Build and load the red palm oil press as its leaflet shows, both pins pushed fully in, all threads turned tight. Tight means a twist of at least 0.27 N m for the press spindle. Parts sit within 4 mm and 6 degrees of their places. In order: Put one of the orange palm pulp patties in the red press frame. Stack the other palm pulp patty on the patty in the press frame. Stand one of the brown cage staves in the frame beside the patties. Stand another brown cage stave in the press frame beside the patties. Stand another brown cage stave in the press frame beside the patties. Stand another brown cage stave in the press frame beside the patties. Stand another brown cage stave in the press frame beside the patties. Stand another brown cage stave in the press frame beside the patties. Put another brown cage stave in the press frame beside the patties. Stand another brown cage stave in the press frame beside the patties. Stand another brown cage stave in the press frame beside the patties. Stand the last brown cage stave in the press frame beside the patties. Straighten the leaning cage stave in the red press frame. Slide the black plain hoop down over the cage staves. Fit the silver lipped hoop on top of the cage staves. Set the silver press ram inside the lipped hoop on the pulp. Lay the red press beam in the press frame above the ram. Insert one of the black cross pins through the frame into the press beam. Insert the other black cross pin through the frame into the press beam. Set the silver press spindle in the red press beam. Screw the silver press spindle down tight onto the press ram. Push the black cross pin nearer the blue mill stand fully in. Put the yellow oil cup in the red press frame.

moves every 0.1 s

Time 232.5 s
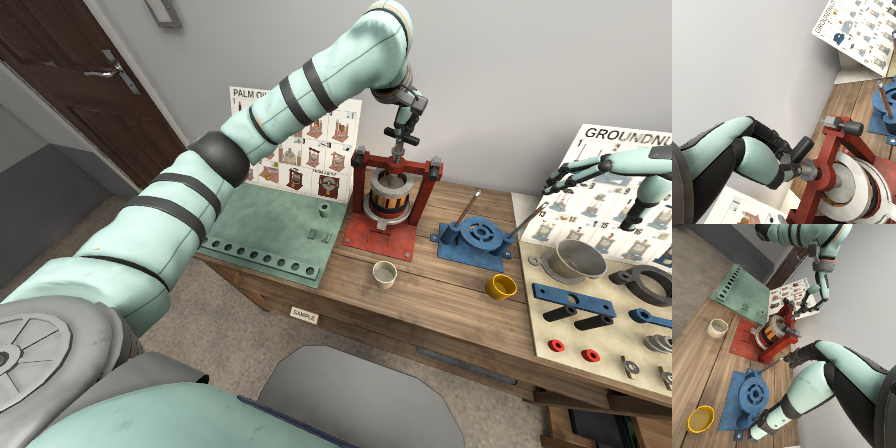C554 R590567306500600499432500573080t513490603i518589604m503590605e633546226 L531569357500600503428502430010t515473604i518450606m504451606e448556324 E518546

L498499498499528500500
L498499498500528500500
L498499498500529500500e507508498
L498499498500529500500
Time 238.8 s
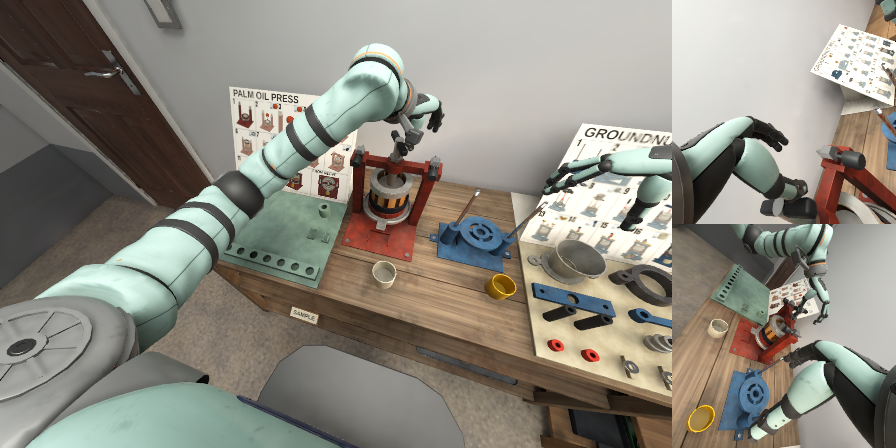C554 R590567306500600500432500573080t513490603i518589604m503590605e632546226 L539569355523595519426530440051t512490604i518427606m504427605e451572320 E518546

L460500503t503504500
L468501521t502505500
L482500535t500505500
L502500538t497504500
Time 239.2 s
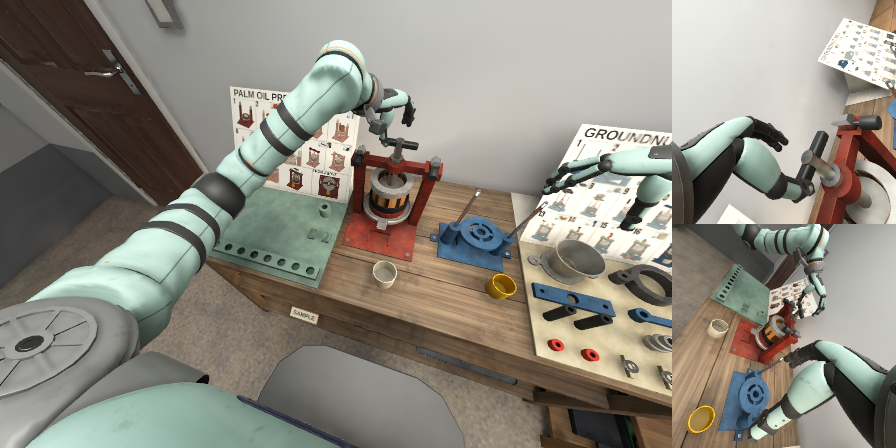C554 R591567306500600500432500573080t513490603i518589604m503590605e633546227 L529570366523596518426529440057t517496604i518427606m504427605e442573320 E518546

L521500531t496502500
L533500515t495499501
L538499495501499500500
L531499476t498496501
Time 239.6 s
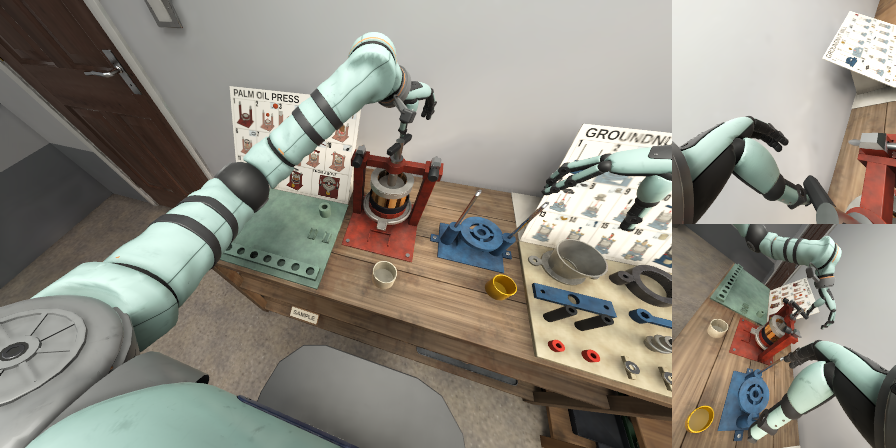C554 R590567306500600499432500573080t513490603i518589604m503590605e632546226 L543571369522596518426529440060t510499604i518427606m504427605e454568320 E518546

L516499462t501495501
L498499461t503495500
L481499471t505498500
L472500484
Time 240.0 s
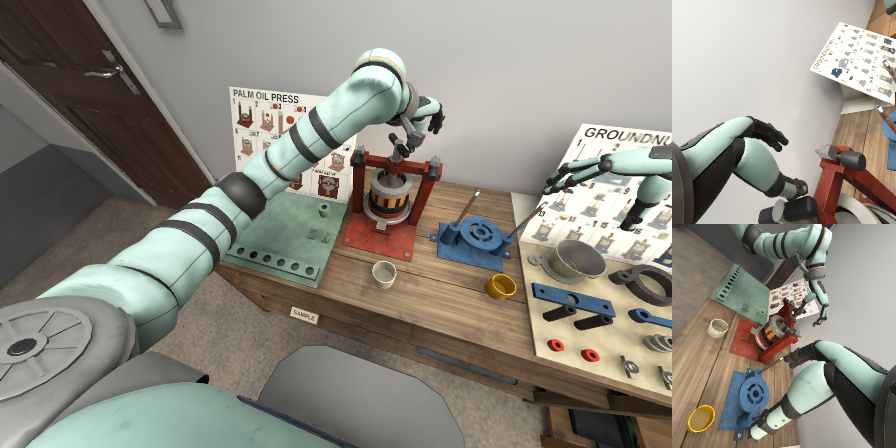C554 R590567306500600499432500573080t513490603i518589604m503590605e632546226 L540571356523595519426530440051t511490605i518427606m504427605e452573319 E518546

L471500495t504503500e479509498
L475500502499500501500t502505499
L481500507498500502500t500505499
L487501509495500505500t498505499
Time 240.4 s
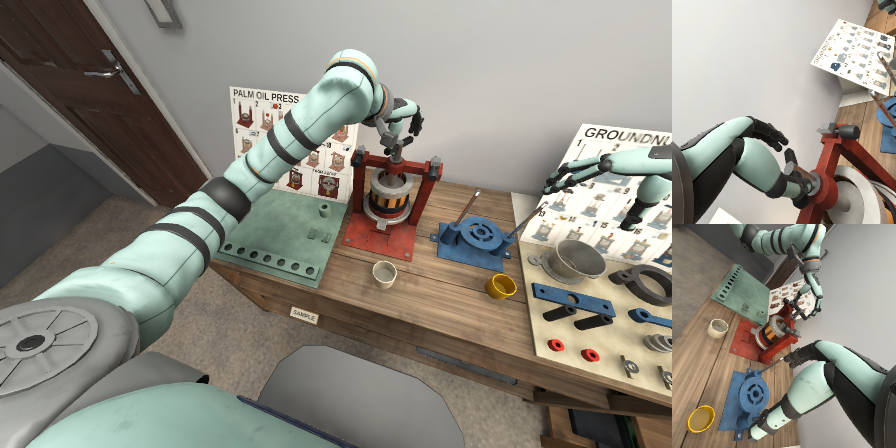C554 R590567306500600499432500573080t513490603i518589604m503590605e632546226 L531572357521596517425527439054t516493604i518427606m504427605e444575319 E518546

L492503509492500510500t497505500
L496504508491503512500
L498504505491508512500t496503500
L499503502493512510500t496501500
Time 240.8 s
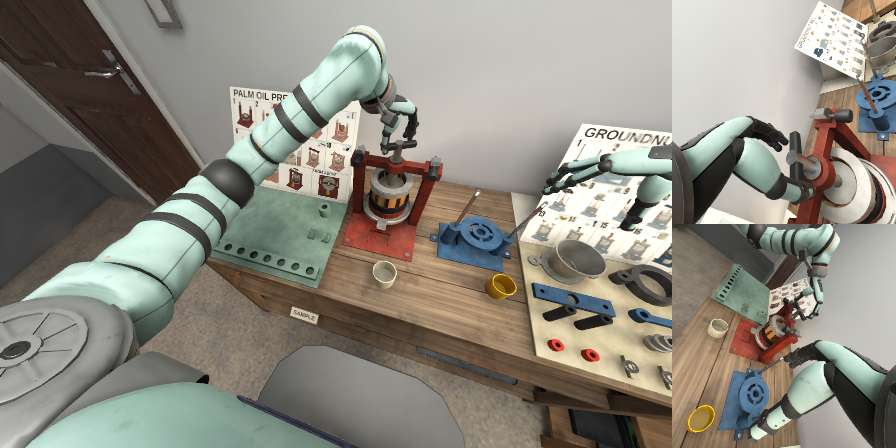C554 R590567306500600499432500573080t513490603i518589604m503590605e632546226 L530574359504600502418505443058t516497604i518427606m504427605e447567322 E518546

L500501500497516506500t495500500
L500500499499519503500
L499499498500519501500t493499500
L499499499500519500500t493498500
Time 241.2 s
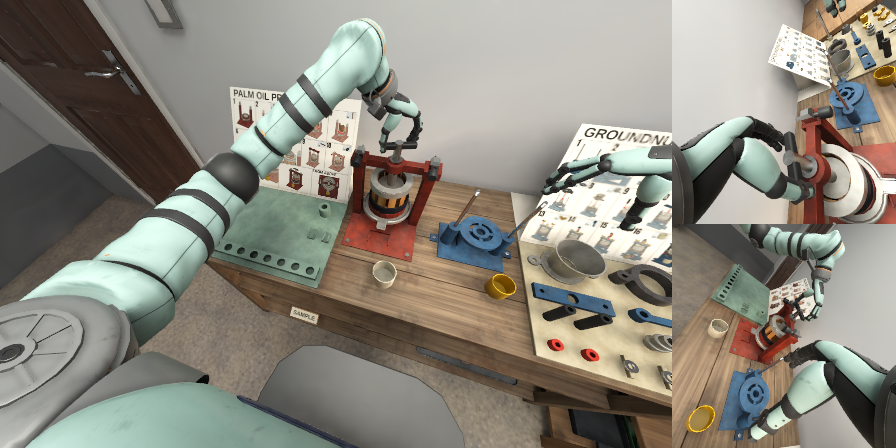C554 R590567306500600500432500573080t513490603i518589604m503590605e632546227 L530575359500600500407500464058t516497605i517426606m504427605e450565323 E518546

L499499498500520499500t494499500
L499499498501519499500t496494500i501503500m500502500
L500499498501519499500t497490500i501506500m500503500
L500499497500517500500t497486499i501509500m500504499
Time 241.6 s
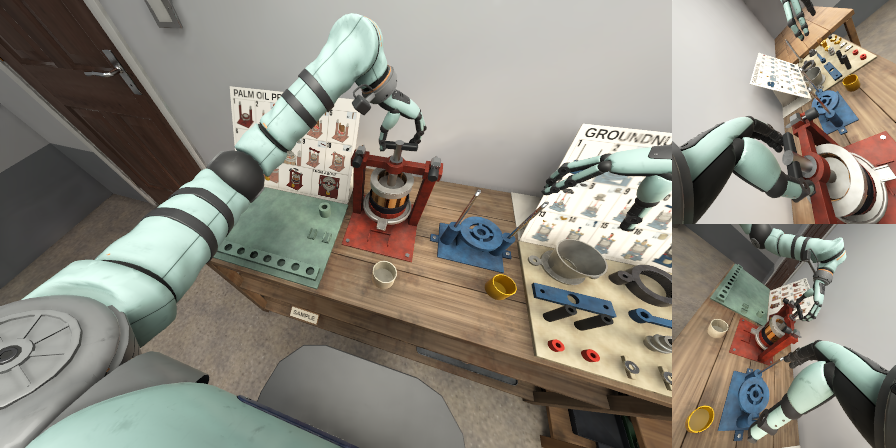C554 R590567306500600499432500573080t513490603i518589604m503590605e633546226 L530575358500600500400500495055t518495605i515426605m504429605e453564322 E518546

L499498497500514500500t496488499i502508500
L499498498500510500500t495491500i502506500m500500499
Lt494495500i503505500m500498500
Lt494497500i503503500
Lt494498500
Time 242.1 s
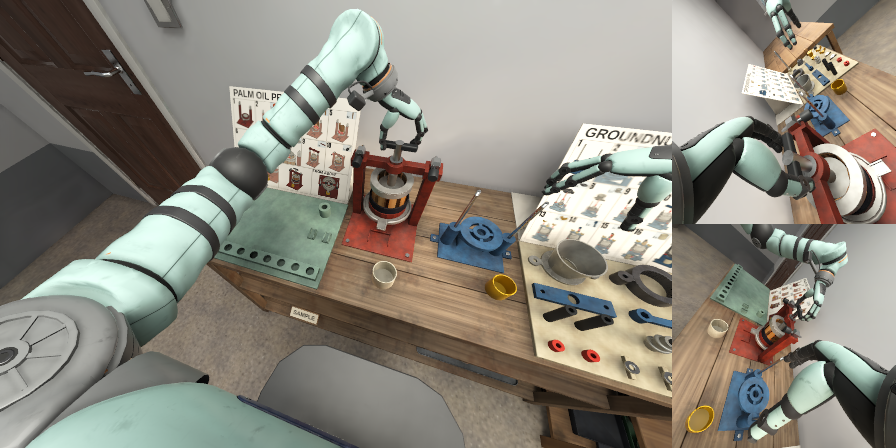C554 R590567306500600499432500573080t513490603i518589604m503590605e632546226 L530575358500600500400500505054t519493605i515426605m504428605e455562322 E518546

Lt494499500i503502501m500499501
hold
Lt494499500i503502500m500499500
L499498498500498499500t494500500m500499500
L499498498500491499500
L498498498500486500500i503501500
